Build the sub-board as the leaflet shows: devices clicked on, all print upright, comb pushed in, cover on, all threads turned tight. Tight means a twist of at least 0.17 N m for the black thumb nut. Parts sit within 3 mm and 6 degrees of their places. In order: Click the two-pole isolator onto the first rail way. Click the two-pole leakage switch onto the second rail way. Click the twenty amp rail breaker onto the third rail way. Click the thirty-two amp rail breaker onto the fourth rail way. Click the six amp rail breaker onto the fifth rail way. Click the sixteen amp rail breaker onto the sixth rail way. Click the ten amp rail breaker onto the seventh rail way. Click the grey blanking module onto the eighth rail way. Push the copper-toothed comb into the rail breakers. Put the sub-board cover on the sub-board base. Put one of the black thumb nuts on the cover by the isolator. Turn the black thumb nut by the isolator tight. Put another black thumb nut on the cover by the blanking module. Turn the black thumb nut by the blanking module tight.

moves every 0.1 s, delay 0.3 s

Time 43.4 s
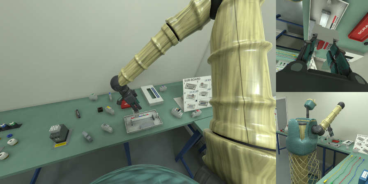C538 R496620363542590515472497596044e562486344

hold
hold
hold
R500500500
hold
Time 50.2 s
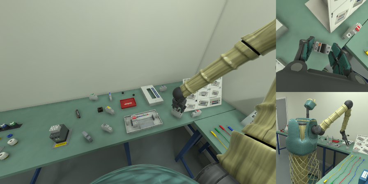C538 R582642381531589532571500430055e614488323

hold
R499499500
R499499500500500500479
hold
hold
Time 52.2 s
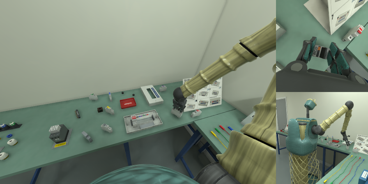C538 R584642383531590532571500430044e615490324

R471460512499505500500e476480489
R457475517499508500500e467489511
R447486516500510500500e458494523
R442492510500510500500e455496525
R439494503500509501500e453496524
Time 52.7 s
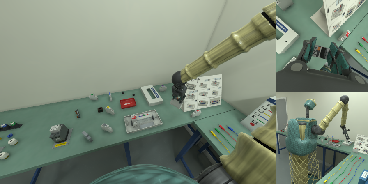C537 R575617387533590530567500426044e607474309

R439496497500509501500e452496520
R440498491500510501500e452497516
R440501485500510500500e451498513
R442502480500509500500e452498510
R445504474500509500500e453499506
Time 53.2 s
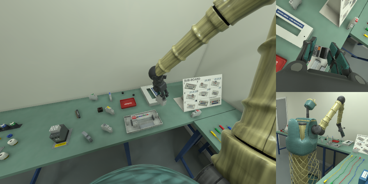C538 R543614389537590523552500415044e582471321

R449505468500510500500e454499503
R452508465501509500500e455499500
R459511465501508500500e459501500
R468514469500507500500
R482516481
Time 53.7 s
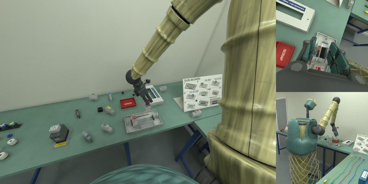C538 R514616375542589516536500407044e554470325

R494516492
R500510498500501501500
R500503500500501500500
hold
hold
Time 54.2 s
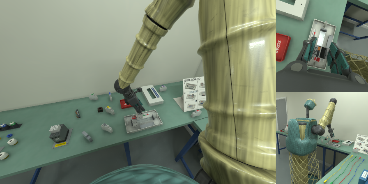C538 R502624364543589513529500404044e536471326

R500506500500500501500e501504506
R500515500e496508511
R499526500e485513514
R498532499e467513509
R498532499e452511499
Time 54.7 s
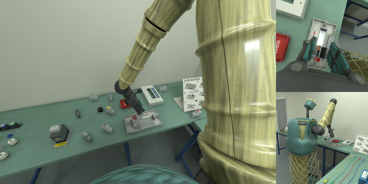C537 R502626364543590513528500404044e536472327

R498528499e448509492
R499524499e461511497
R501521500
R502517500
R502513501501500501500
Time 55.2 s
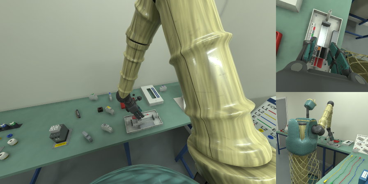C537 R502643364543590512528500404044e517479330

R502512501
hold
R500505501
R499499501
R499497500
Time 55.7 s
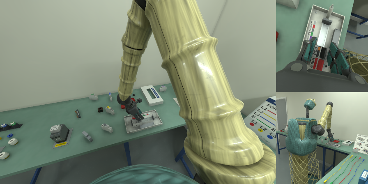C537 R502647364542590512528500404044e511483332

hold
hold
R499498501500500500516
Re504499501
R499498500
hold
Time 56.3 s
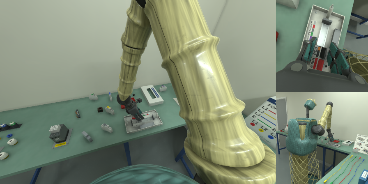C538 R502646363542590512528500404044e510482330

R500495499
R500487500
R499474501500500501500e522483490
R497459503501500503500e536475484
R488456512502499509508e547475484
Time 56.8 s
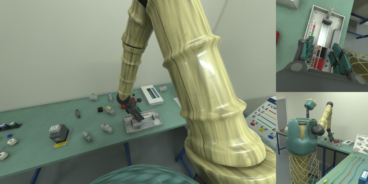C538 R502645364542590512528500404060e512481330

R474466527504497518500e553484495
R464479540505496523500e550496508
R458488546505496524500e541506517
R456493546504496521500e530514523
R456495546504497518500e520519527
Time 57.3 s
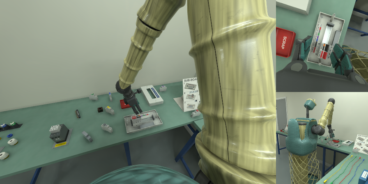C537 R496627370529594516529507405068e532471324

R456498546502497515500e515525532
R456500547500497513500e512531536
R458502546499497511500e512536539
R459503544497498509500e511542541
R461504541495498509500e510547541
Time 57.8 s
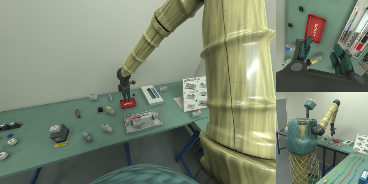C537 R472622394493597522530523408068e547479337

R463506538493497509500e509550540
R466507535491497509500e507553538
R468508533489497509500e504557536
R469509530488497509500e500560533
R469511528487497509500
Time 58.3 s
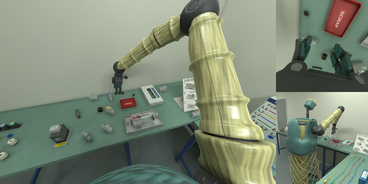C538 R451622417476596513530521407068e552502358

R471517523488497509500
R473524515491498507500
R478526506494499505500
R484521500
R492514498
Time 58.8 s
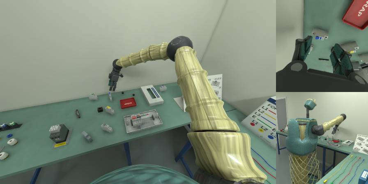C538 R434627432461592490534504406068e550532374

R497506498
hold
hold
R497505499e499506502
R493510498500500500487
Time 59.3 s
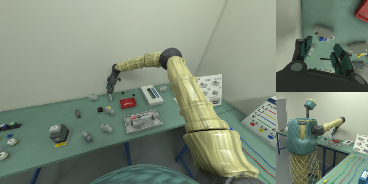C538 R427636434458589484535500406068e544542378

R490518496
R488522496
R490519496
R494513497
R497507498
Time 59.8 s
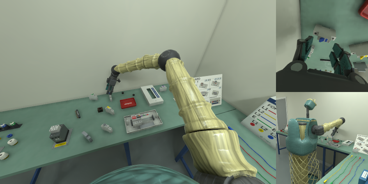C538 R425641433458589484535500406055e542546378

hold
hold
R500499500500500500479
hold
hold
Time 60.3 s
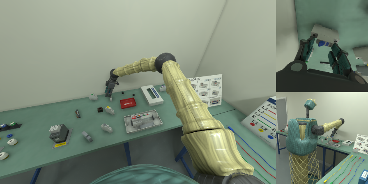C538 R422647432458589484535500406055e538549379

hold
R500500499
hold
hold
hold
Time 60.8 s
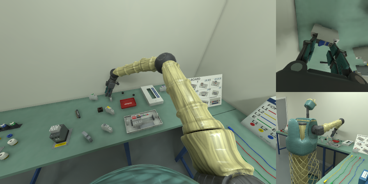C538 R422647432458589484535500406044e538549379

hold
hold
R500501500
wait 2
R500492500
R500481500e505491498
R500464499e506482496
R500452498e507476494
R503448497504497500500
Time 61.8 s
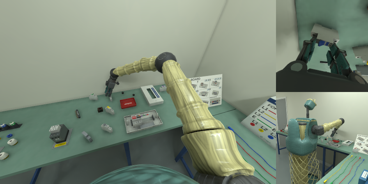C538 R422645432457589484534500406043e539548378

R508453495509493499500
R517465489518487497500
R524476483526481495500e523451480
R528486479528478493500
R530491479528476491500
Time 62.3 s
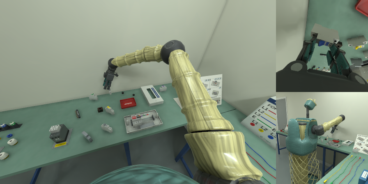C538 R425621430459591491541509409043e544533375

R530494478527475489500
R531495476525473488500e507455470
R534495474522471487500e509461472
R537496474521470485500e510464471
R538496472519468483500
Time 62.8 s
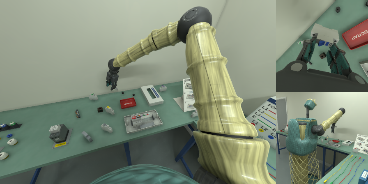C538 R440615419469592524578540451043e553506361

R539497469516466482500
R541498468513464479500
R543499468511463477500e525484480
R542500468508463476500e527489484
R541502469504464476500e526492486
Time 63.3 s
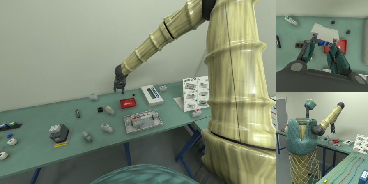C537 R461614404474588540596520519043e560487345

R538503470501466475500e523495489
R536503471498468475500e522500494
R536504472495469473500e521506501
R536505472492468471500e512506503
R536506472488469469500e498504504
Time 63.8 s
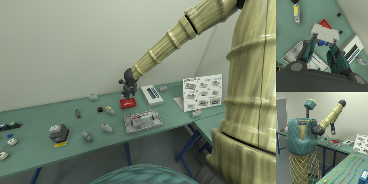C538 R484614387487592537560478577043e574480336

R534506472484471467500e485502507
R532507474482473467500e476504511
R529509477481476470500e472506514
R519514485486484480500
R508516493493493491500
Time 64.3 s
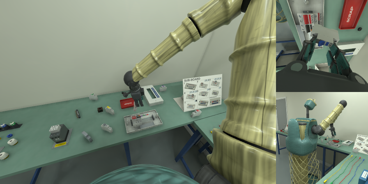C538 R504618372524595521493480598043e578482337

R502512497
hold
hold
hold
R500507500
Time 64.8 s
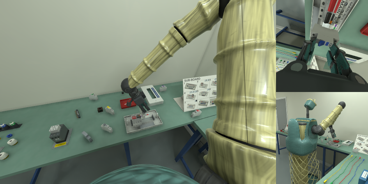C538 R511624366543589513471500596043e567485342

R500516500501500501500
R499526499e492513514
R498531499e488517518
R499532500500500501500e484517518
R499529500e485515515
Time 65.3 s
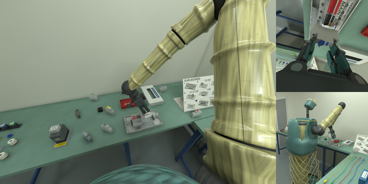C538 R511629366543589514471499596043e566486344

R500525499e488515513
R501522499e490514511
R502517500500500500500e493511509
R502513500e495509507
R503514500
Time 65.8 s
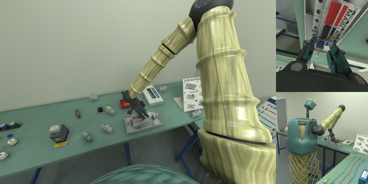C538 R511645366542590514471499596043e558495353

R503512500
R502506500
R500500499
R500498499
hold
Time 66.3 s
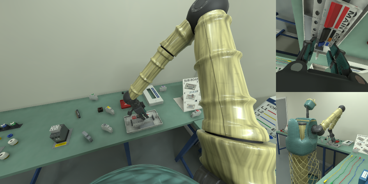C537 R511647367541590514471499596043e557497355

hold
R500498499500500499517
hold
hold
R500499500500500500500
R500496500
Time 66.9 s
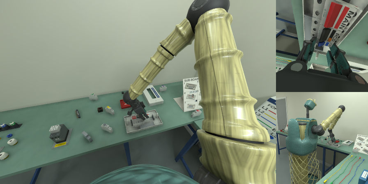C538 R511646366542590514471499596044e557497354

R500488500
R500473501500501501500e518486487
R501458504502501502500e530479478
R508456515507505509507e547477471
R518466533514510518500e568485470
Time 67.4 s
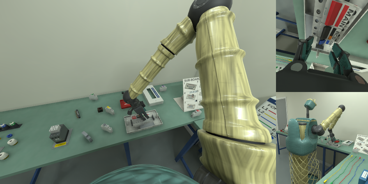C538 R511644366542590514471499596061e558495352

R526479546518514525500e580499473
R530489551518517527500e581512477
R530493553516519525500e573520482
R531495553515521522500e563525486
R534496552512522519500e552527489
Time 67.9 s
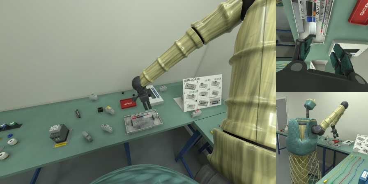C537 R518625379522594526488476596068e588487339

R536498552509523516500e541527494
R536500552506523513500e530525499
R535501552503523511500e520522503
R534502551500523510500e511518507
R532502548497523508500e503516511
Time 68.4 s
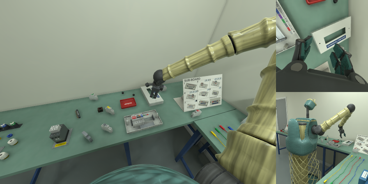C537 R535622408499590544538459583068e620500332

R529503544495521506500e498515514
R526504541493519506500e495515516
R523504537491517505500e494516518
R522504533489516505500
R520505531488515505500
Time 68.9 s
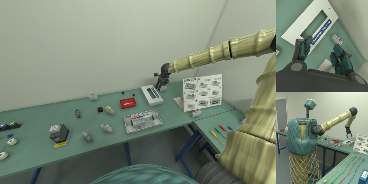C538 R551622432501590543572470563068e625510336

R519505529487514504500
R518506528487514503500
R517509527487514503500
R514515522488511502500e482526525
R510522515491508501500
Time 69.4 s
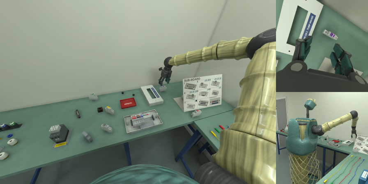C538 R565625453502598520592490539068e620520347

R506524508495505500500
R502518503
R499510500
R499503499
hold
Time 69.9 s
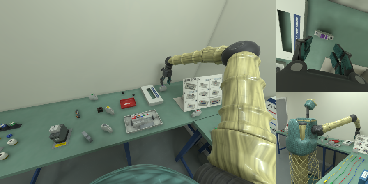C538 R572635464500600500597500522068e611532359

hold
R500505501
R500511503500500500487
R499519503
R499524502e499514506
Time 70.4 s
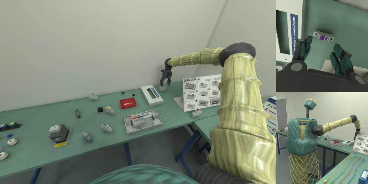C538 R572638464500600500597500522068e610533360

R500522500
R501515499
R500507499
hold
hold
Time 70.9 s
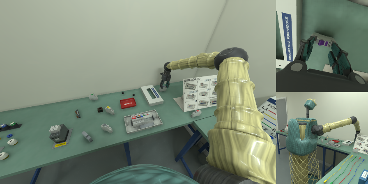C538 R572648465500600500597500522055e609539363

R499499499500500500479
hold
hold
hold
hold
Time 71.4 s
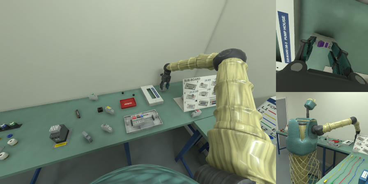C538 R572650465500600500597500522050e609540363

hold
hold
hold
R499498500
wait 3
R499489499
R499478499
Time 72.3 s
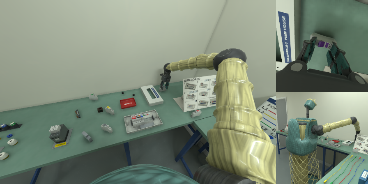C538 R572650465500600500597500522043e609540363

R499462499
R499450499e505480489
R497446497501499500500e508478486
R496452494503497500500
R491463486508493499500
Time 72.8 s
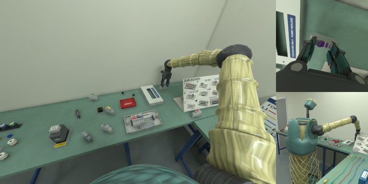C538 R572638465500600500597500522043e609535361

R486474479512489498500
R484483473514487498500
R482489471514486497500e524483471
R481494469513485496500
R480495468512485496500
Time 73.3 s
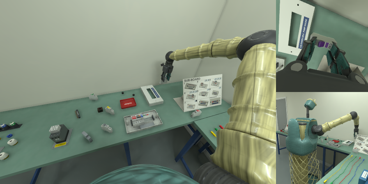C538 R567618458501599515594494534043e617522350

R478494465511484495500
R476494462510482494500e511485479
R474495458509481493500e510487480
R473497454507480493500e506487482
R470498450503477492500e501486485
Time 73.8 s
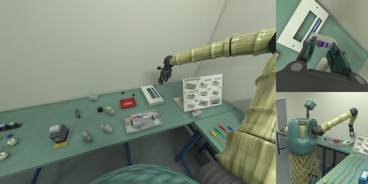C538 R557614440501592539579476556043e626511336

R467498447500476490500e497485489
R465500445497475490500e492485493
R465502444493475490500e489486497
R466504444489474491500e486488501
R466505445485474491500e484491506
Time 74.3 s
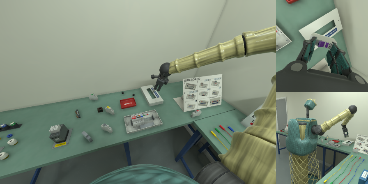C538 R543613416497588547549460578043e628503327

R467506445482475492500e483496512
R469508446480476492500e482501517
R472512451480478494500e481507523
R477517459481481496500e482512526
R486520475487488498500e486512522
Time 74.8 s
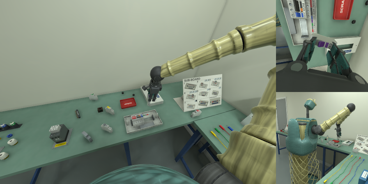C538 R523616383496597522495478597043e621497328

R494519490e491510515
R498511498e497506508
R499503500499500500500
hold
R499500500500500500500
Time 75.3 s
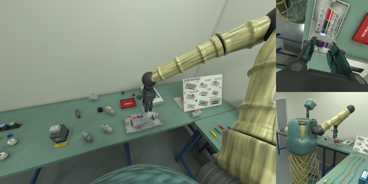C538 R516626368500600500472500596043e612501339

hold
R500500500
R500507500501500500500
R499516500502500500500
R498526500502500500500
